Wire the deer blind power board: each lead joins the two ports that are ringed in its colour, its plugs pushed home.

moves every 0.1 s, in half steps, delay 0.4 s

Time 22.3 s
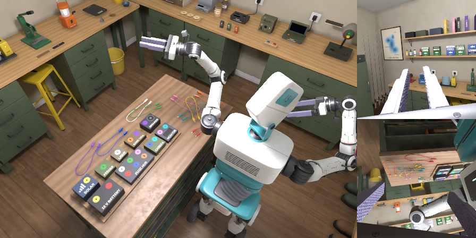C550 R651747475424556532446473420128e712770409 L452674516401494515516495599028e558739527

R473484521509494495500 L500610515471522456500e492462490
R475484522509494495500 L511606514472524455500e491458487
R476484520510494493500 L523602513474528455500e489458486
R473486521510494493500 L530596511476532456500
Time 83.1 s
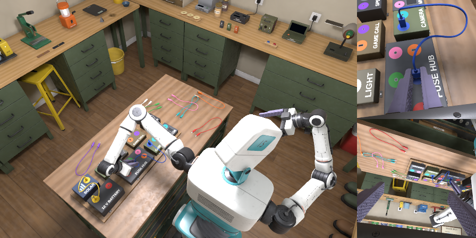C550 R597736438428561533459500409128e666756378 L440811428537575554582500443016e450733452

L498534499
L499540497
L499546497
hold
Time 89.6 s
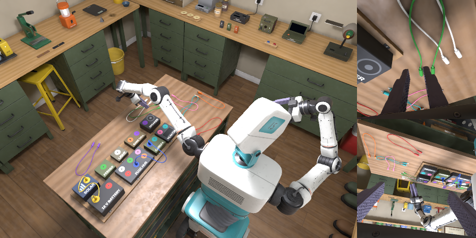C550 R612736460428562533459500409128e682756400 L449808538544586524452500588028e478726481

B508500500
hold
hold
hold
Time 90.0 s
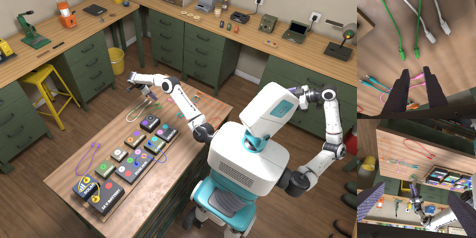C550 R625736478428561533459500409128e694756417 L462809556544587524452500588028e490726498

hold
hold
hold
L498526499502500495497
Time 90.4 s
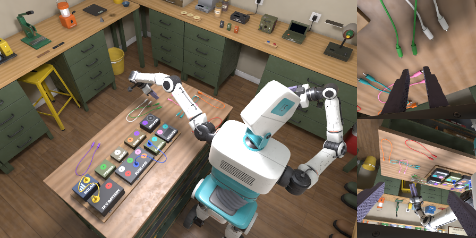C550 R625736478428562533459500409128e695756419 L463808557544587524452500588028e491726500

L498554499504500491500
L497562501505500489500
L499556502506498492500
L500548500
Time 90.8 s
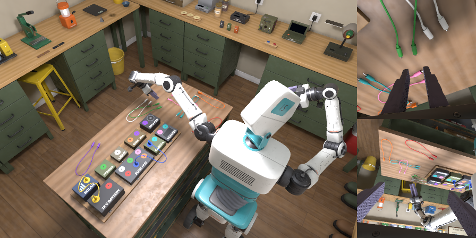C550 R626736479428561533459500409128e695756419 L463808557544586524452500588028e491726500

L500538500
L500528500
L500520500500500500500
L500510500
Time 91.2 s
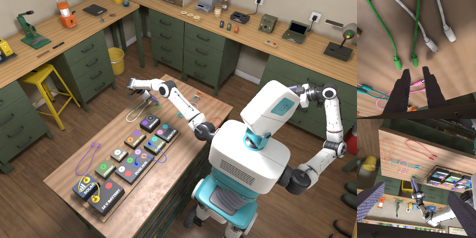C550 R626736479428562533459500409128e695756419 L462821557550582527452500588025e485735499

hold
L500502500500500500475
hold
hold
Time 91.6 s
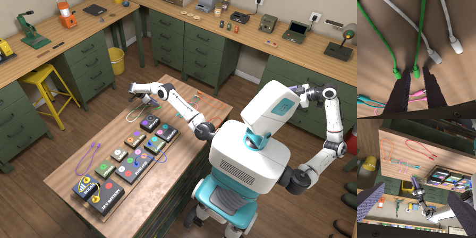C550 R626736479428562533459500409128e695756419 L462828557550582528452500588025e483739498

hold
hold
hold
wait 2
L500474500499500502500
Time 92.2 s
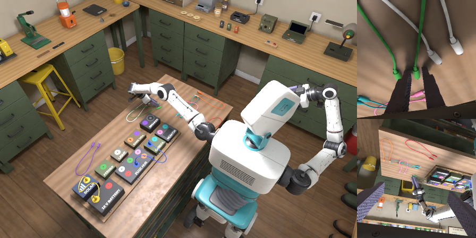C550 R626736479428561533459500409128e695756419 L462828557550582528452500588012e483740498

L498442499498500505500
L494412499489500519500
L484400493481500533500
L466402483477500540500
L454410470477500540500e555448510
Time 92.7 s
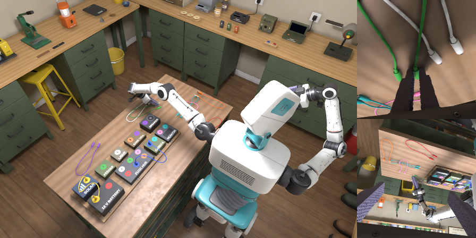C550 R626736479428562533459500409128e695756419 L462826557550582527452500588011e484738499

L456414456476500538500
L466412443479500537500
L473412437479500537500
L471412438480500535500
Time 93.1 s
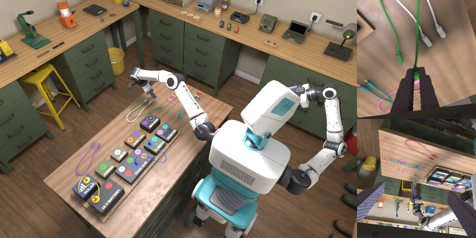C550 R626736479428561533459500409128e695756419 L458805555530594517451499587011e498722503

L457418439479498532500
L445422442479498532500
L436422447482500531500
L431424449482500529500e497496497
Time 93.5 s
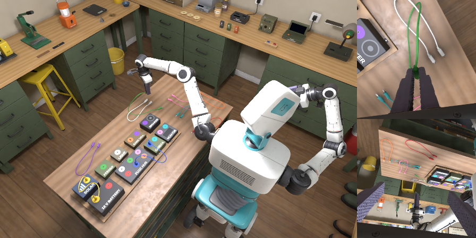C550 R626736479428562533459500409128e695756419 L450785543502600502451499587011e512711503

L426428451482498529500e485498495
L419434450483498528500e477504496
L416440447486500527500
L415448446487500525500
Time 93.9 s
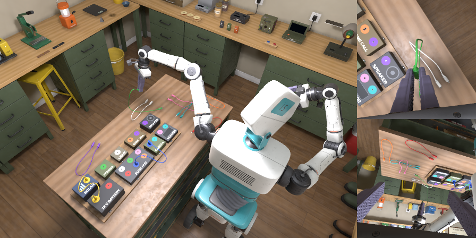C550 R626736479428562533459500409128e695756419 L438767530478597487450500587011e519708503

L417462445487498523500
L423478447489498519500
L438494457491500516500
L456504467493500510500
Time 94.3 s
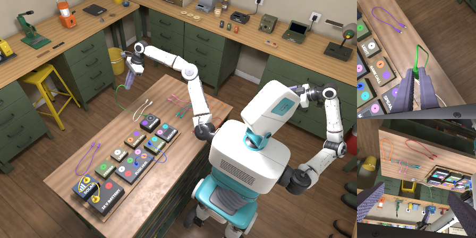C550 R626736479428561533459500409128e695756419 L421752519459588476450500586011e515708502

L478504481
L494500495499500502500
hold
L501500503
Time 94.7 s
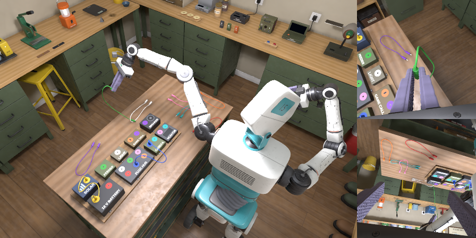C550 R626736479428561533459500409128e695756419 L404746507447579468449500586011e508711501

L501498503
L503478503500504504500
L505454504499510508500
L507434508496514509500
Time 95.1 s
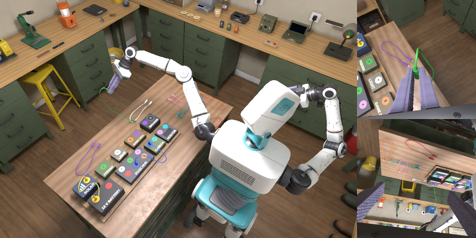C550 R626736479428561533459500409128e695756419 L401747505445577467449501586011e507712501

L507424508496516509500
L507422510495518511500e522470486
L505420509495516511500e520470480
L505426509495514511500e515476482
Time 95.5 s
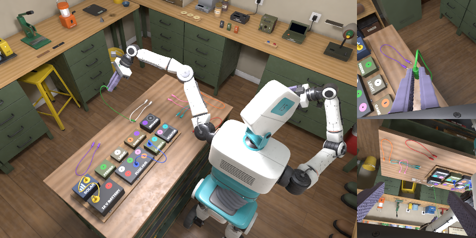C550 R626736479428562533459500409128e695756419 L402742506442575469452499588011e509710501

L506436507496514509500e513480486
L504448506497512507500
L502460505499508506500
L501480503
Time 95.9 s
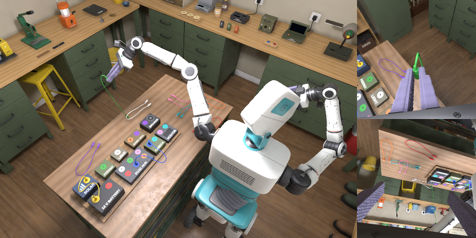C550 R626736479428562533459500409128e695756419 L403724508433569474464499593011e514704498

L502496501499502502500
hold
L500500500500500500500
hold
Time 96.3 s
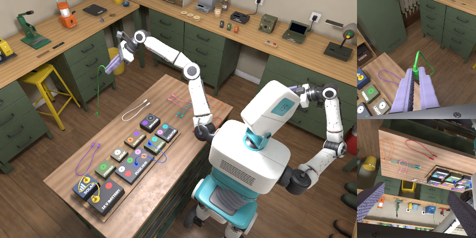C550 R626736479428561533459500409128e695756419 L404712509427565479472499596011e516700495

hold
hold
hold
hold
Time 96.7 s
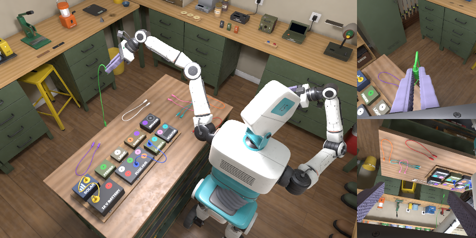C550 R626736479428561533459500409128e695756419 L405712509426564479473500596011e517700495

hold
hold
hold
hold
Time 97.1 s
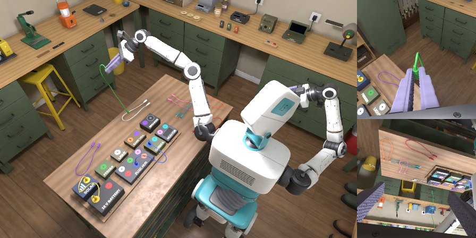C550 R626736479428561533459500409128e695756419 L404712509426564479473500596011e516700495

hold
hold
hold
hold
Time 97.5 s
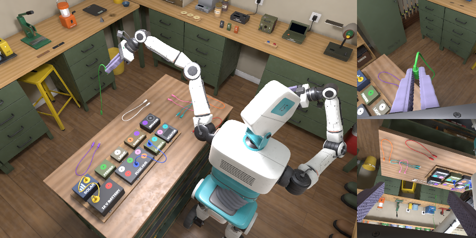C550 R626736479428562533459500409128e695756419 L404712509426564479473500596011e516700495

hold
hold
hold
hold
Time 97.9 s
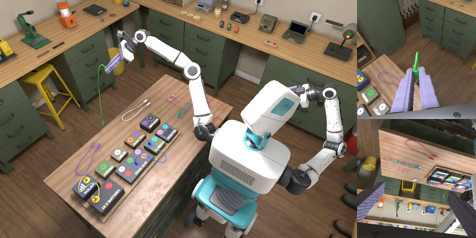C550 R626736479428561533459500409128e695756419 L404712509426564479473500596011e516700495

hold
hold
hold
hold
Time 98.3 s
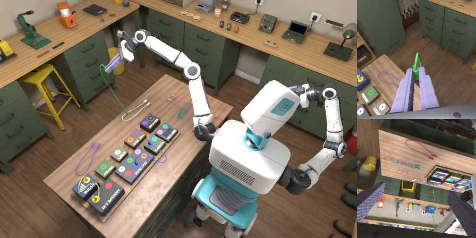C550 R626736479428562533459500409128e695756419 L404712509426564479473500596011e516700495

hold
hold
hold
hold
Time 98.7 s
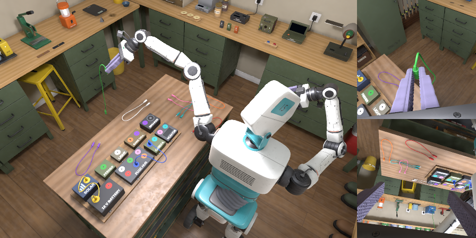C550 R626736479428562533459500409128e695756419 L404712509426564479473500596011e516700495

hold
hold
hold
hold
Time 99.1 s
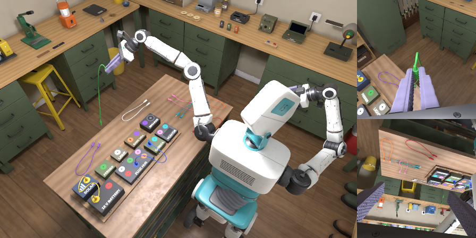C550 R626736479428561533459500409128e695756419 L404712509426564479473500596011e516700495

hold
hold
hold
hold
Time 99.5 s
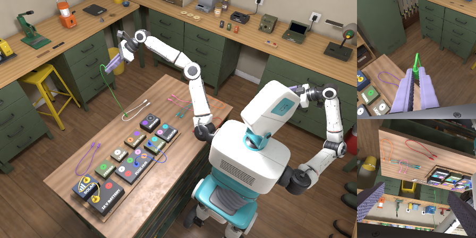C550 R626736479428562533459500409128e695756419 L404712509426564479473500596011e516700495

hold
hold
hold
hold
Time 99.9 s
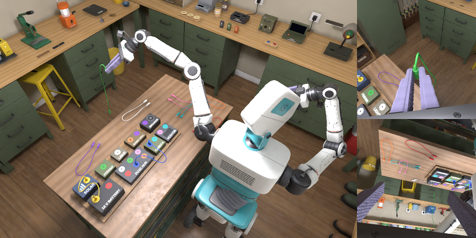C550 R626736479428562533459500409128e695756419 L404712509426564479473500596011e516700495

hold
hold
hold
hold
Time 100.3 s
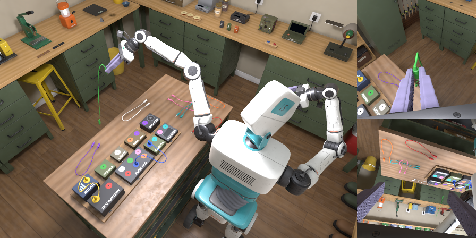C550 R626736479428562533459500409128e695756419 L404712509426564479473500596011e516700495

hold
hold
hold
hold
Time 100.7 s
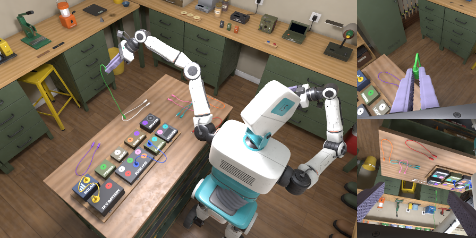C550 R626736479428561533459500409128e695756419 L404712509426564479473500596011e516700495

hold
hold
hold
hold
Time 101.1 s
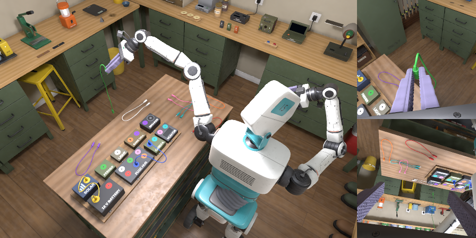C550 R626736479428562533459500409128e695756419 L404712509426564479473500596011e516700495

hold
hold
hold
hold
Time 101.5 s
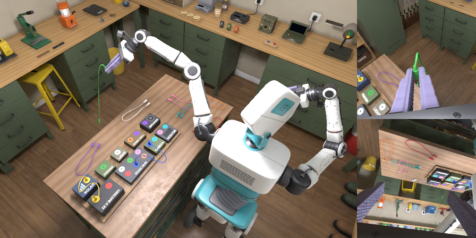C550 R626736479428562533459500409128e695756419 L404712509426564479473500596011e516700495

hold
hold
hold
hold
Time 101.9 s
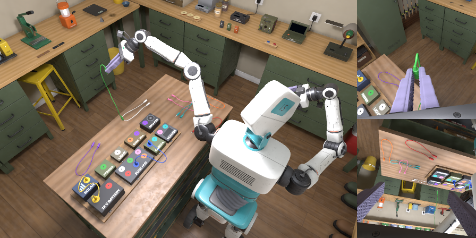C550 R626736479428561533459500409128e695756419 L404712509426564479473500596011e516700495

hold
hold
hold
hold
